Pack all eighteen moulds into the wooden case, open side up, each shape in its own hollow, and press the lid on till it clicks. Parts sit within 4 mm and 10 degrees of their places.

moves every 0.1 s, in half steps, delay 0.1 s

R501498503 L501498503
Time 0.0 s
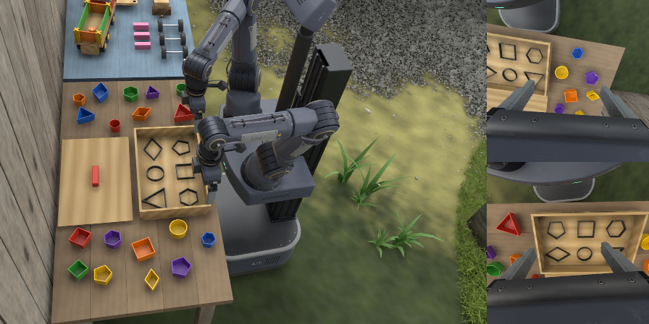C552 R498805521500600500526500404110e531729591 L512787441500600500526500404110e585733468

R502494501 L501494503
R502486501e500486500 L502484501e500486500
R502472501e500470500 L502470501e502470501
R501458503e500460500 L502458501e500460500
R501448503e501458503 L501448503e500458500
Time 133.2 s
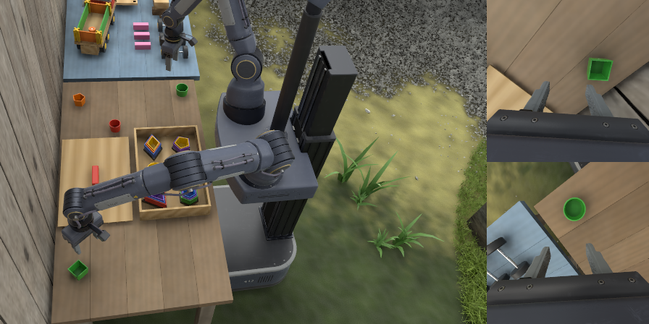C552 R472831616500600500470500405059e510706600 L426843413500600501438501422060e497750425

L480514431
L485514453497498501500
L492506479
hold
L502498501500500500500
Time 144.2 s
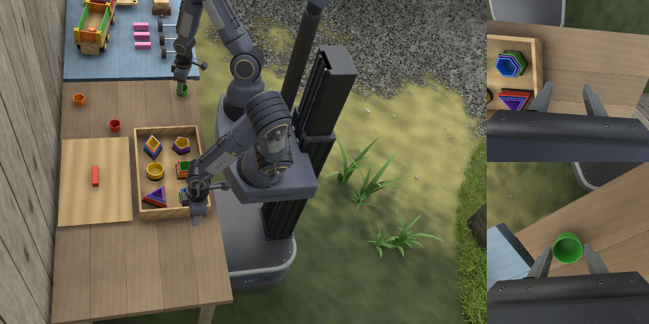C552 R484854608500600500481500402051e494718603 L507831440500600500519500402050e543703438

R501496498
R501476489
R500452473
R495446440
R491454412500498500500
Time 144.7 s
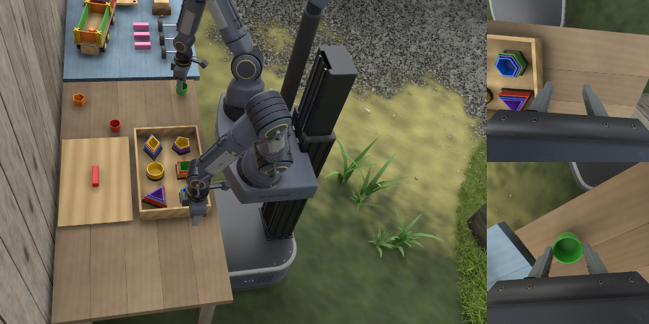C552 R483847603500600500481500402051e497713600 L507831440500600500519500402050e543703438

R488462399
R488470395
R489476393
R487478392497498501500
R487482392
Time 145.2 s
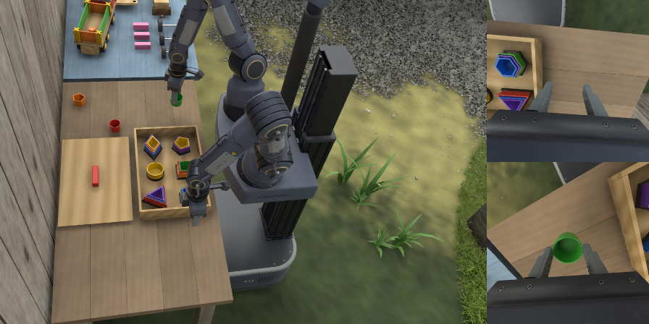C552 R479838573500600500482500402051e502704574 L507831440500600500519500402050e543703438

R487484392
R486486389500498500500
R488488390
R489490393
R487492392
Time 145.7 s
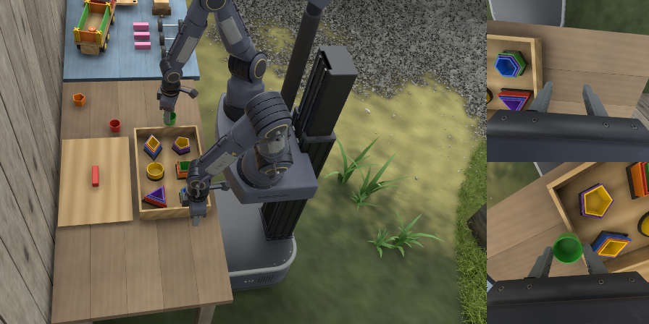C552 R476835546500600501483501401051e504704558 L507831440500600500519500402050e543703438

R487496394
R487498394498498499500
R487500392
R488504395
R488512399
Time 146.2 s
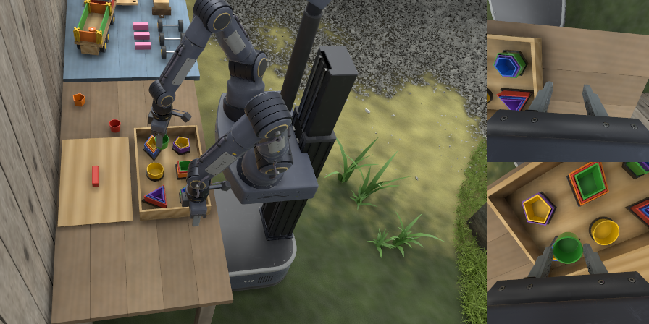C552 R472835517500600501484501401051e506708540 L507831440500600500519500402050e543703438

R489520408499498502500
R492526434
R496526463
R498516486
hold
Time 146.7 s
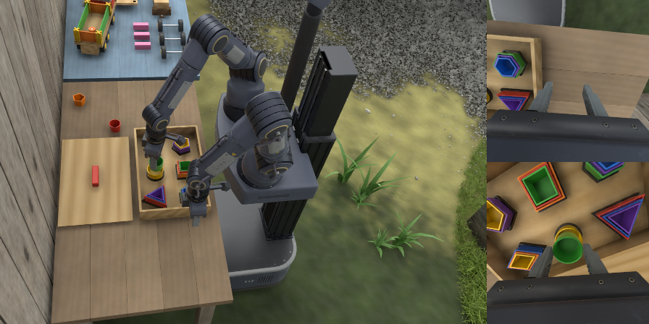C552 R470841498500600501485501401051e505717525 L507831440500600500519500402050e543703438

hold
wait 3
R500498504
R499498506
hold
hold
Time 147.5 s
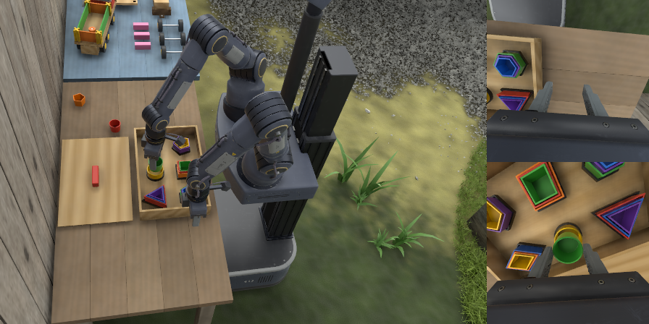C552 R469841498500600500485500401051e505718525 L507831440500600500519500402050e543703438

hold
R502518501
R502538501
R500540500
R500530500
R499518502
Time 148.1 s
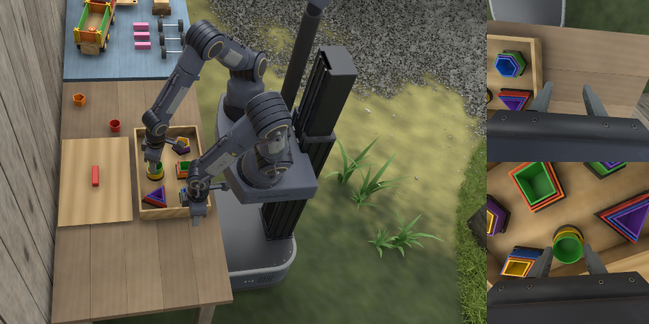C552 R469847498500600501485500401051e502722522 L507831440500600500519500402050e543703438

R501512503498500499510
R502504501498500499508
hold
hold
hold
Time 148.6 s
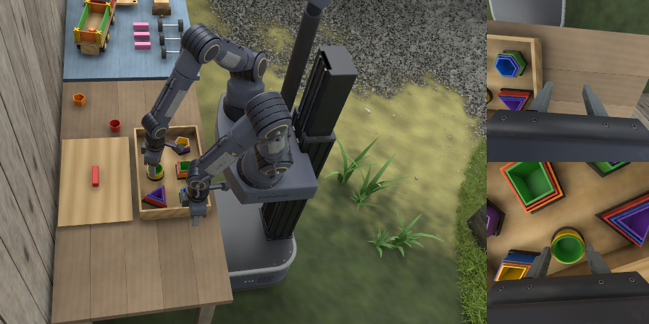C552 R469850498500600500485500401061e500724522 L507831440500600500519500402050e543703438

hold
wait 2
R492480512
R481464526500500500503
R458464551
R440474571500498500500
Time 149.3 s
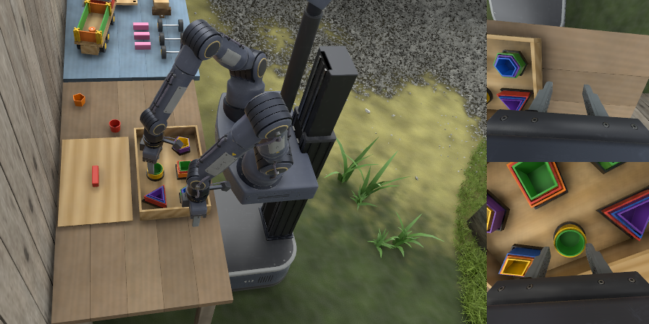C552 R467847501500600500485500401059e500721525 L507831440500600500519500402050e543703438

R430482582
R428488585
R426492589500498500500
R427494587
R428498585501498503500
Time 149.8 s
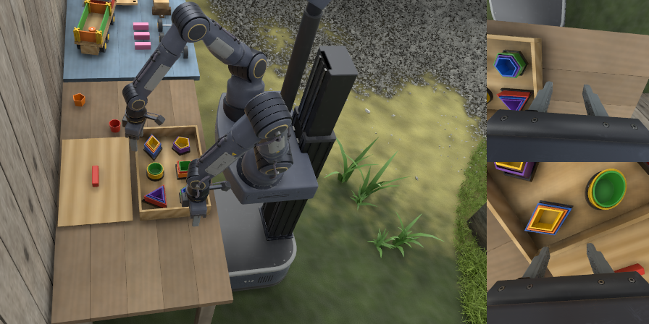C552 R446842524500600500487500401062e487720544 L507831440500600500519500402050e543703438

R428502585501498503500
R431506580500498500500
R435510575
R451514556
R469516536
